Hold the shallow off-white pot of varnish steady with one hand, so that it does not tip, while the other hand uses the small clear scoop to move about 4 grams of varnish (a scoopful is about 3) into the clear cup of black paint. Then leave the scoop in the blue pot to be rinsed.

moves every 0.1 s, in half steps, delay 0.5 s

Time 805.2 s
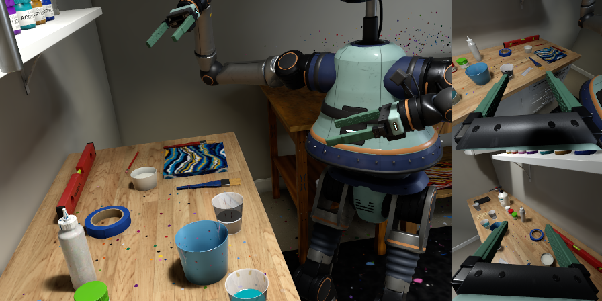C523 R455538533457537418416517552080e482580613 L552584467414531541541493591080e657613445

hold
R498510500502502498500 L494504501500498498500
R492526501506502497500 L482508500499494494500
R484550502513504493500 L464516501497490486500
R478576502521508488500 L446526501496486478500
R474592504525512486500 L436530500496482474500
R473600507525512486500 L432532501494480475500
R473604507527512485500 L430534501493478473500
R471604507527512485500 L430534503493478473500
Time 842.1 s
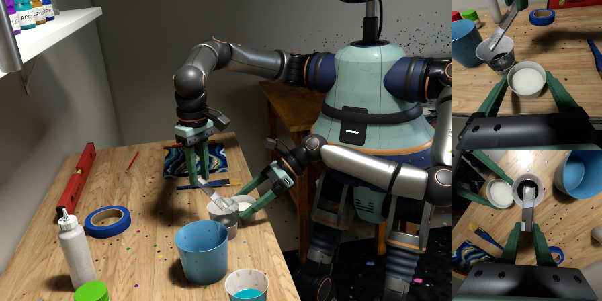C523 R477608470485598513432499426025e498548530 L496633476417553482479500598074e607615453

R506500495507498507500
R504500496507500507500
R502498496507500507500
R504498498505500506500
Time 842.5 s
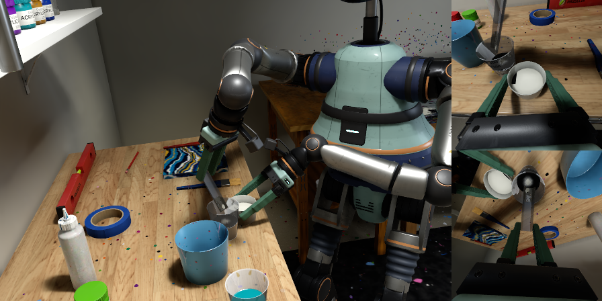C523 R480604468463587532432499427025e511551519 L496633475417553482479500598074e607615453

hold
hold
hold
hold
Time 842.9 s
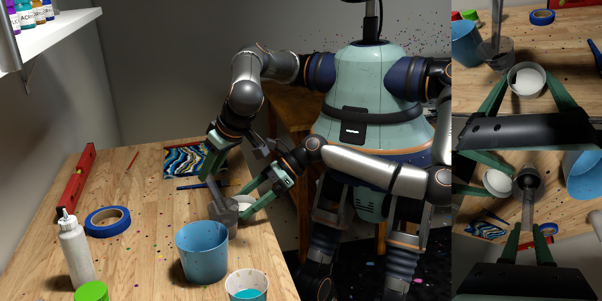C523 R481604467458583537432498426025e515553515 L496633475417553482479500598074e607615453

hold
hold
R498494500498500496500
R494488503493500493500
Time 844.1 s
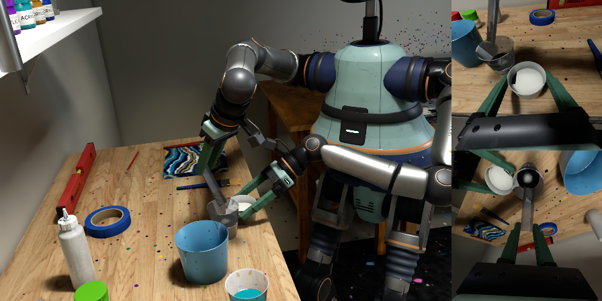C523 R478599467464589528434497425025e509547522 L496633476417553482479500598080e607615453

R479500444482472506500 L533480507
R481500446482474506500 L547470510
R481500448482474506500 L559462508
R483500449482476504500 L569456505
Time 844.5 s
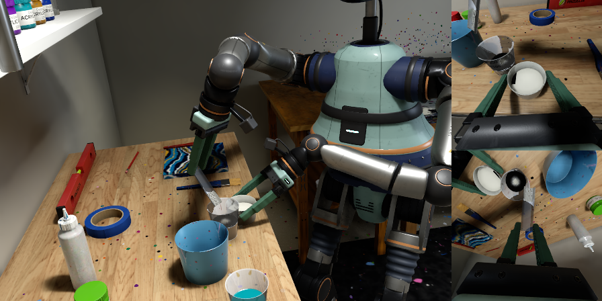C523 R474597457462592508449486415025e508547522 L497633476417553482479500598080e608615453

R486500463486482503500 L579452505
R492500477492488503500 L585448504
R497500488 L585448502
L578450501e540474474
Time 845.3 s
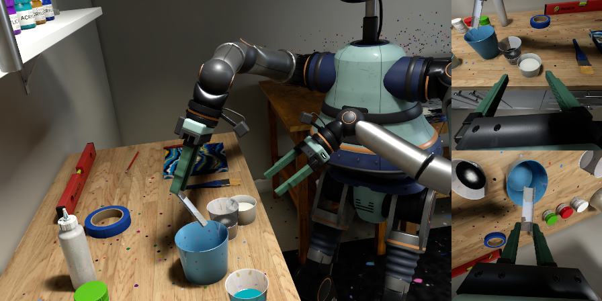C523 R467597439458588478477466409025e506550522 L525615478417553482479500598080e623612444

hold
hold
R502508496500500502500
R505520493502500504500
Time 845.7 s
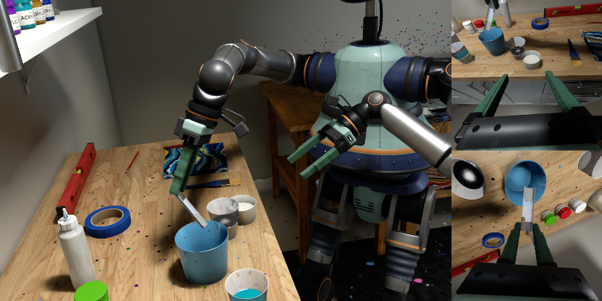C523 R467598439458588478477466409025e506550522 L534610479417553482479500598080e627608441

R511536489505500508500
R513548485505500510500
R514556483507500509500
R514554483507500511500
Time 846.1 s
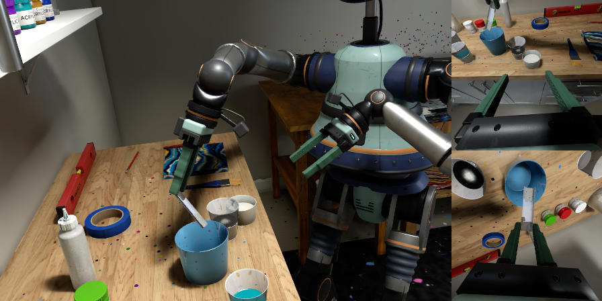C523 R467598439458588478477466409025e506551522 L534610479417553482479500598080e627608441

R515550487505500510500
R509544491503500506500
R505534493502500504500
R502526496
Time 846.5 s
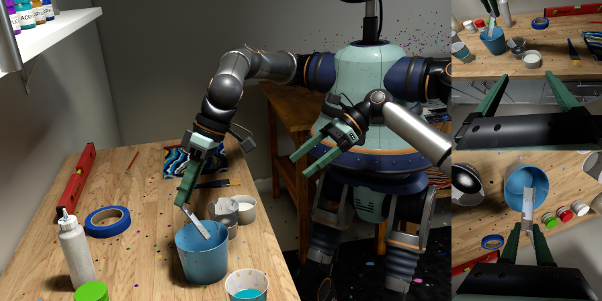C523 R469606436453586481479468408025e510556517 L534610479417553482479500598080e627608441

R502518498
R500510500
hold
R500502500
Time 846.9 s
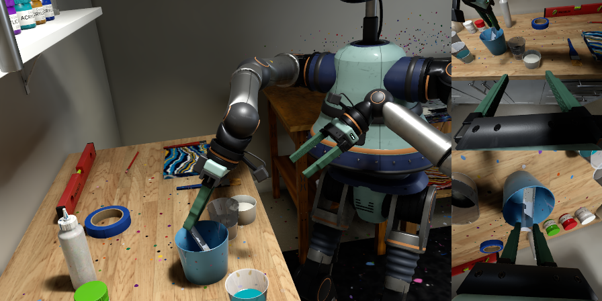C523 R472618433448584484481470406025e514563513 L534610479417553482479500598080e627608441

hold
hold
R500500500500500500509
hold
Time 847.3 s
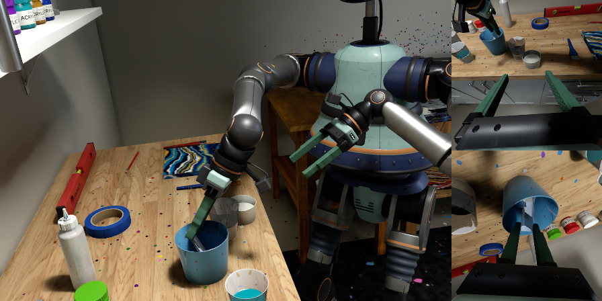C523 R472620433447584484481470406025e514564513 L534610479417553482479500598080e627608441

hold
hold
hold
R502490502
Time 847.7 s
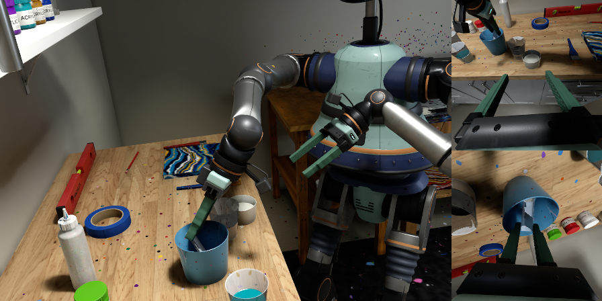C523 R472620433448584484481470406029e514564513 L534610479417553482479500598080e627608441

R504478502
R506464503500500498500
R509456505500502496540
R509460515497508494540
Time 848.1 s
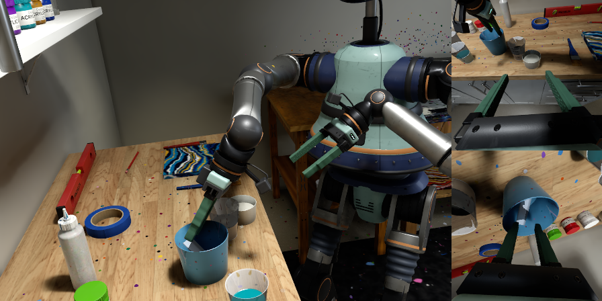C523 R472620433448584484481470406034e514564513 L534610479417553482479500598080e627608441

R512472525495514488540
R513488535494520482535
R514500541492526479500
R516506543492528477500
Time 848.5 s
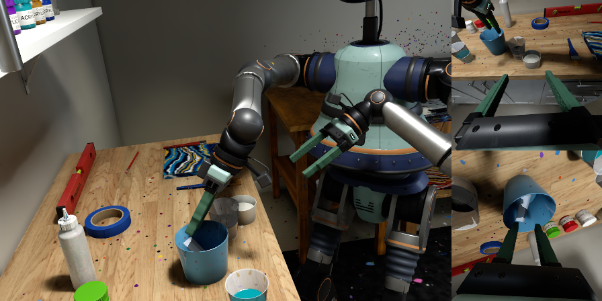C523 R473613434449584484480470407036e514560514 L534610479417553482479500598080e627608441

R518504542492526477500
R518504544492526477500
R518504544492526477500
R516506543494526476500
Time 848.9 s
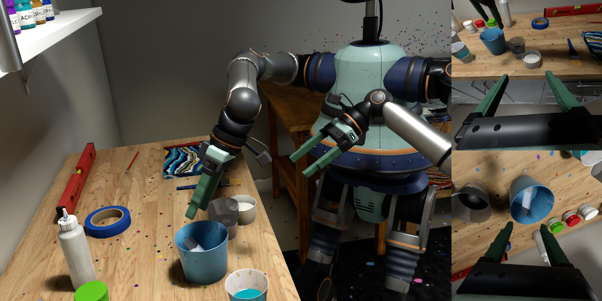C523 R476610440455588486466469411067e508553520 L534610479417553482479500598080e627608441

R518504540494526476500
R518502540492528477500
R518502540492528477500
R518504540492526477500
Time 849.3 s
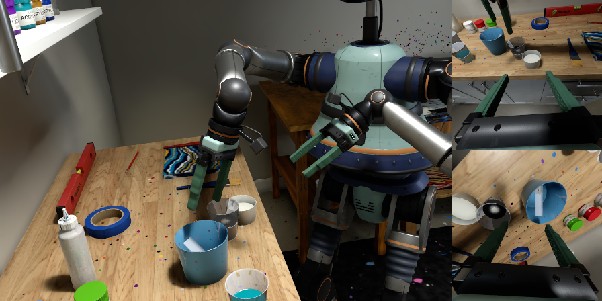C523 R480611449469594488444471423080e499549529 L534610479417553482479500598080e627608441

R516504541492526479500
R516502541492526479500
R518502538492526477500
R518504538492526477500
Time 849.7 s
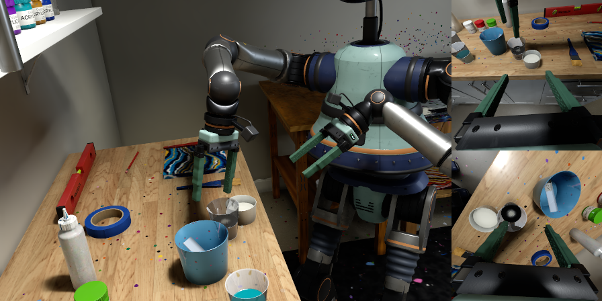C523 R484611459485598486423480440080e491548538 L534610479417553482479500598080e627608441

R518506536492526481500
R519512532491528485500
R521520528489530491500
R520526524489532495500
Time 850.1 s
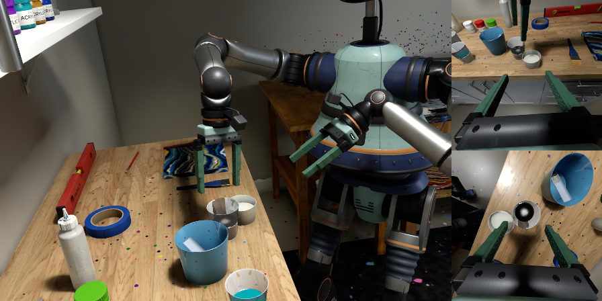C523 R488612468498598481410491458080e484548550 L534610479417553482479500598080e627608441

R522528522490534497500
R522528520490534499500
R520526518490530499500
R515520513492522499500
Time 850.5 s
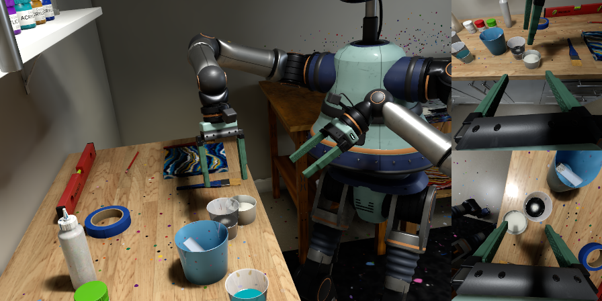C523 R492614475505597474403499476080e480550562 L534610479417553482479500598080e627608441

R511512509494514499500
R505506506498508498500
hold
hold
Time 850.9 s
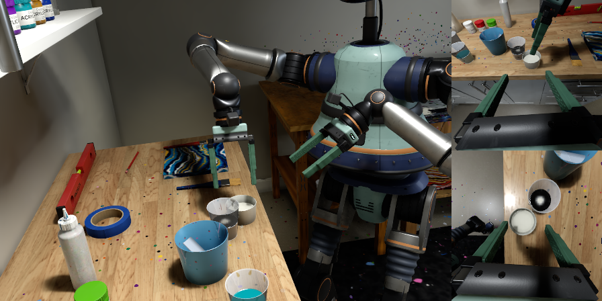C523 R497620479499594466400499501080e479550568 L534610479417553482479500598080e627608441

R499508494
R499520490
R497530486
R496536484
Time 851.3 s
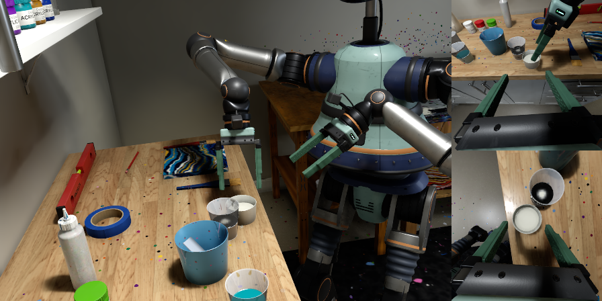C523 R499622481496593462401500511080e479550569 L534610479417553482479500598080e627608441

R498534484
R499532488
R499528490
R499524490
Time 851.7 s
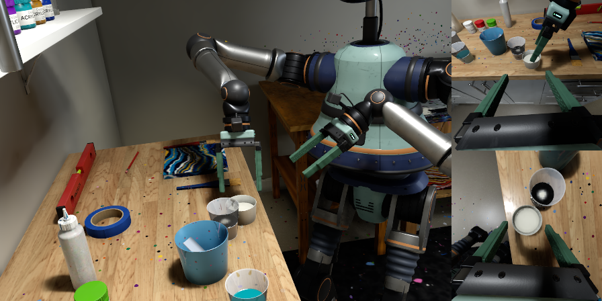C523 R498625480497593463401501511080e478552566 L534610479417553482479500598080e627608441

R499518492
R500510496
R500506498
hold
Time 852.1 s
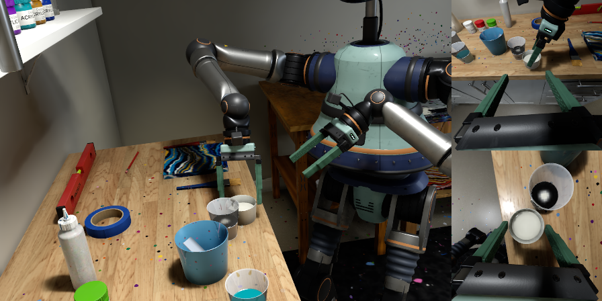C523 R498633477497593463401500510080e478555562 L534610479417553482479500598080e627608441

R500500500
hold
R500498500500500500497
hold
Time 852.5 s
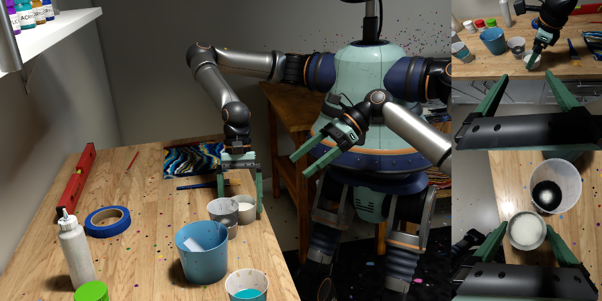C523 R498636475496593463401500511080e478556561 L534610479417553482479500598080e627608441

R500500500500500500497
hold
R500500500500500500497
hold
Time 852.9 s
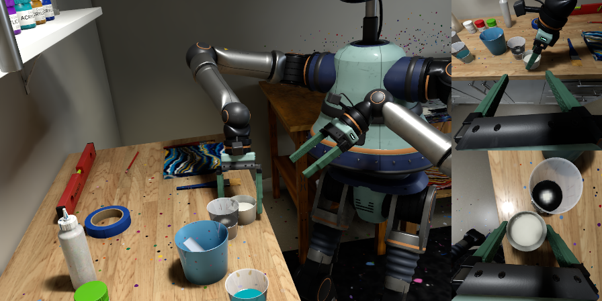C523 R498636475496593463401500511077e478556560 L534610479417553482479500598080e627608441

hold
R498496502
R494490505500502500500
R487480511500504500500e501486514
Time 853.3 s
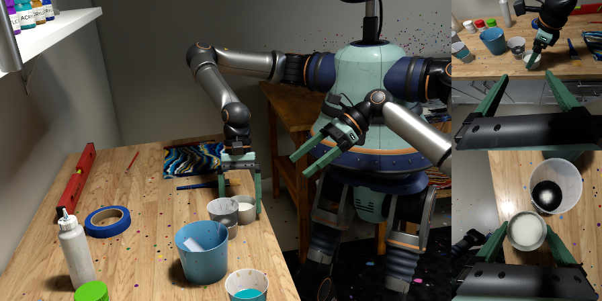C523 R498636475496593463401500511073e478556561 L534610479417553482479500598080e627608441

R476474518500508500500
R462472528500512500500
R449472539500516500500
R438478546500518502500
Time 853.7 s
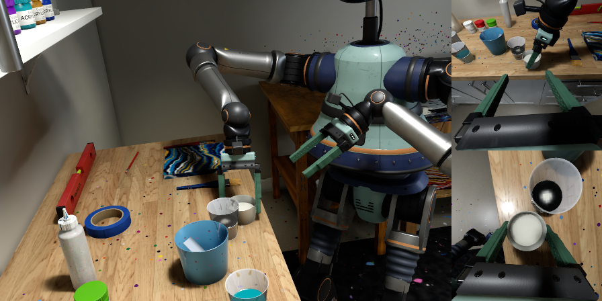C523 R497635476496593463401500511073e478556561 L534610479417553482479500598080e627608441

R431484553500522502500
R427492555500524500500
R427496557500524500500
R425498557500524500500
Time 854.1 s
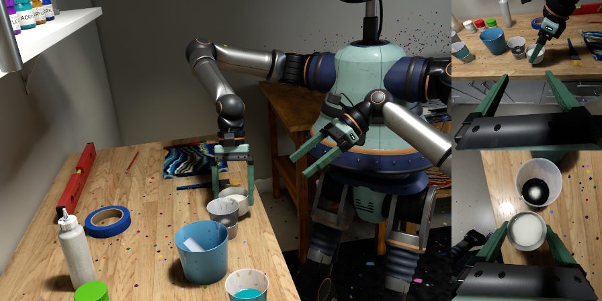C523 R489630482493593463402501520073e477554570 L534610479417553482479500598080e627608441

R423498558500522500500
R423500560502522500500
R423500560500524500500
R425498557500524502500
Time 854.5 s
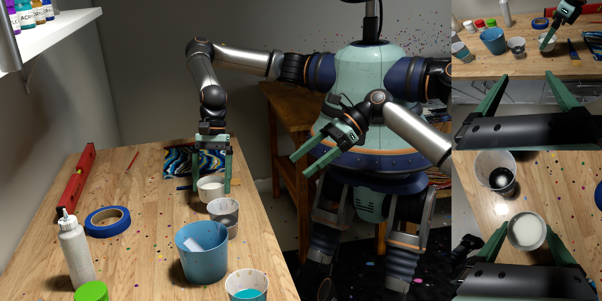C523 R474627494487593465407500536073e476557584 L534610479417553482479500598080e627608441

R425498557500524502500
R427498555500524500500
R425500557500524500500
R429504555502522500500
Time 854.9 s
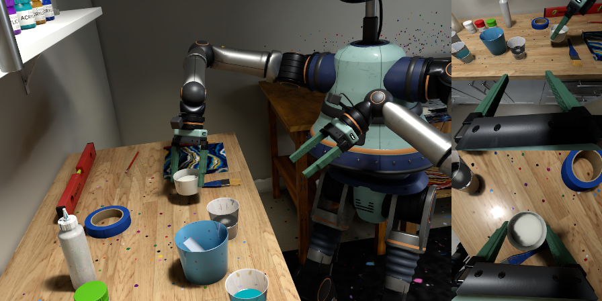C523 R457627507481593468415501552073e477562596 L534610479417553482479500598080e627608441

R437510550502520500500
R448516541500518502500
R459520532500514502500
R474524521500508500500
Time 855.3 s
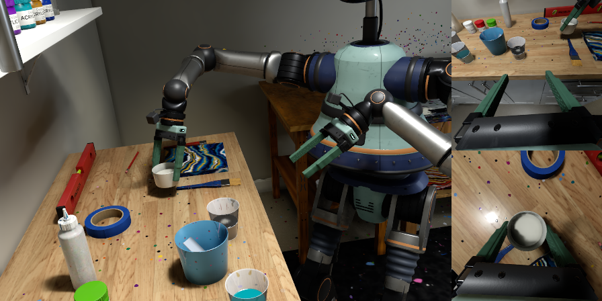C523 R442627518476593471424501565073e479566604 L534610479417553482479500598080e627608441

R483526512500504500500
R492522505
R498514502500502502500
R500508500
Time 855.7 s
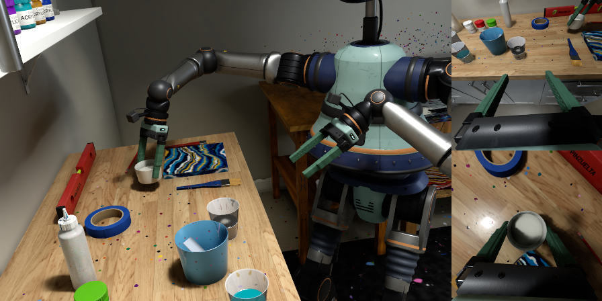C523 R429630529472593475434500575073e479568606 L534610479417553482479500598080e627608441

R500504500
hold
hold
hold
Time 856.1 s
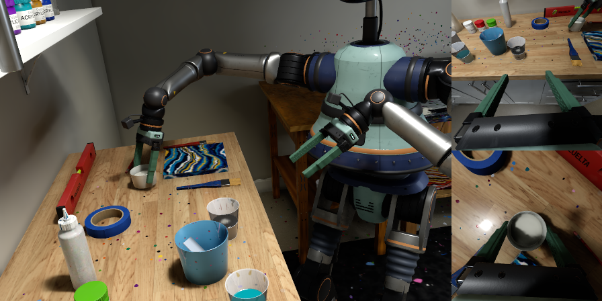C523 R426635531471593476437500578073e479569606 L534610479417553482479500598080e627608441

hold
hold
hold
hold
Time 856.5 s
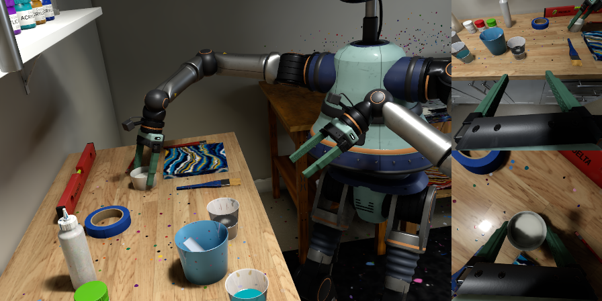C523 R426636531471593477437500578073e479569606 L534610479417553482479500598080e627608441

hold
hold
R500500500500500500507
hold
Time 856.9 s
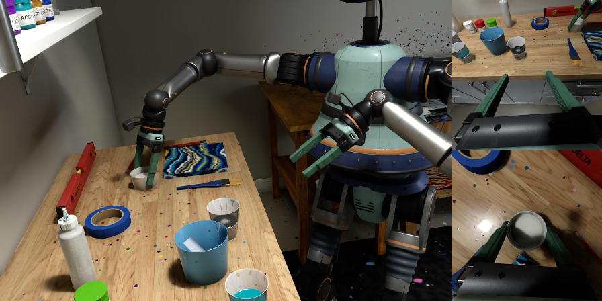C523 R426636531471593477437500578073e479569606 L534610479417553482479500598080e627608441

hold
hold
R502498502
R504490504
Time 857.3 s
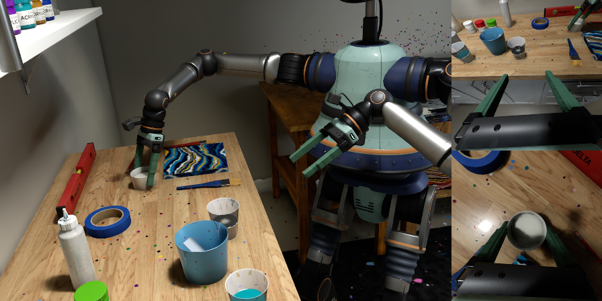C523 R426636531471593477437500578073e479569606 L534610479417553482479500598080e627608441

R507476505
R511460509
R515442513
R517428514
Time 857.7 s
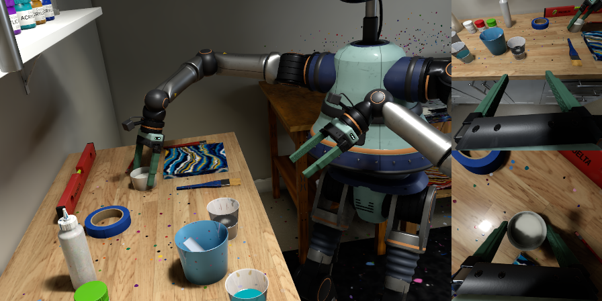C523 R426636531471593477437500578080e479569606 L534610479417553482479500598080e627608441

R517418514
R517416514
R517424514
R513448511
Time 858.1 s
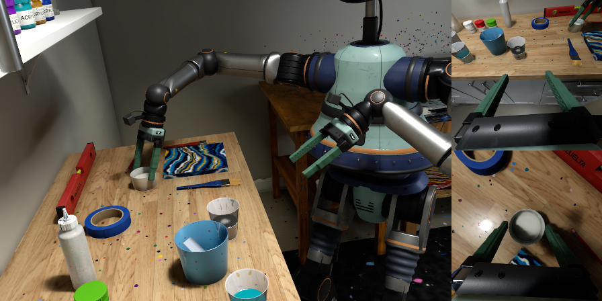C523 R429627533471593476437500578080e481569609 L534610479417553482479500598080e627608441

R507468505
R502486502
R500496500
hold
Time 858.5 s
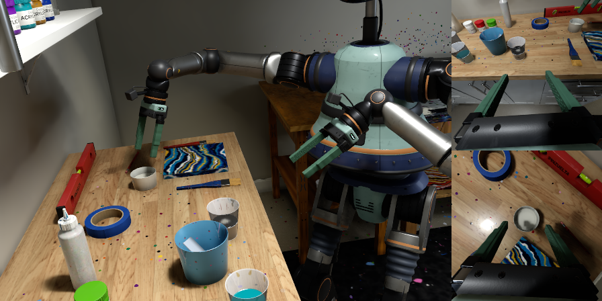C523 R433610536471593476437500578080e482569612 L534610479417553482479500598080e627608441

hold
hold
hold
hold
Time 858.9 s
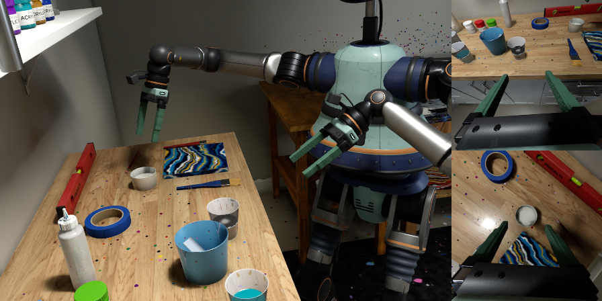C523 R434605537471593476437500578080e482568612 L534610479417553482479500598080e627608441

hold
hold
hold
hold
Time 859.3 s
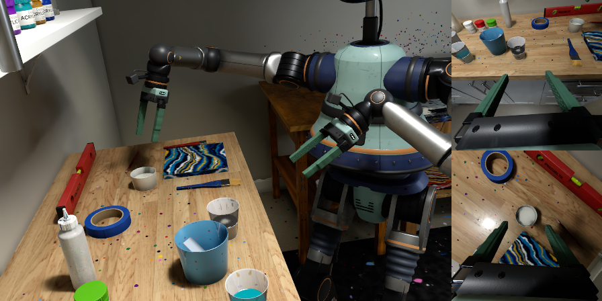C523 R433605537471593476437500578080e482568612 L534610479417553482479500598080e627608441

hold
hold
hold
hold
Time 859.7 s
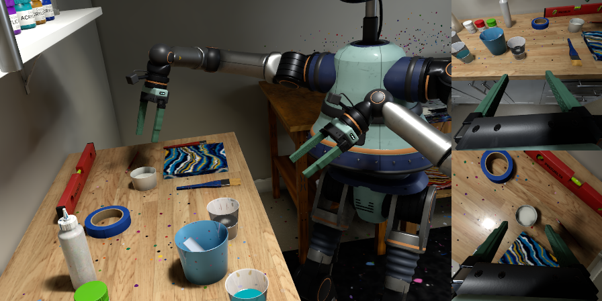C523 R433605537471593476437500578080e482568612 L534610479417553482479500598080e627608441

hold
hold
hold
hold
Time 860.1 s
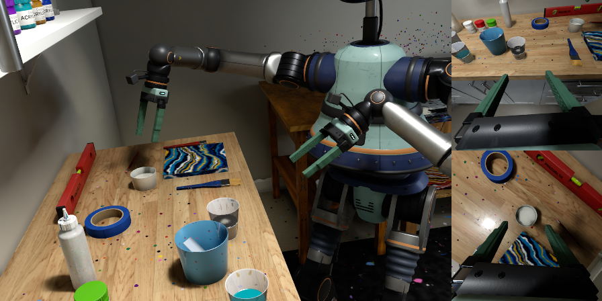C523 R433605537471593476437500578080e482568612 L534610479417553482479500598080e627608441

hold
hold
hold
hold
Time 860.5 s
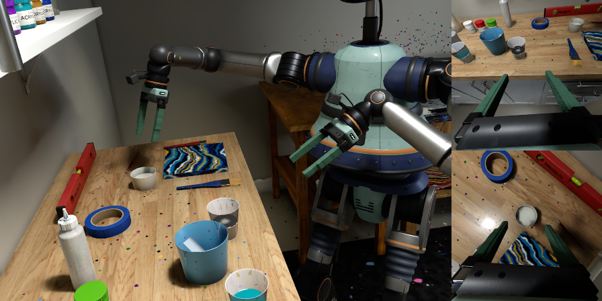C523 R433605537471593476437500578080e482568612 L534610479417553482479500598080e627608441

done
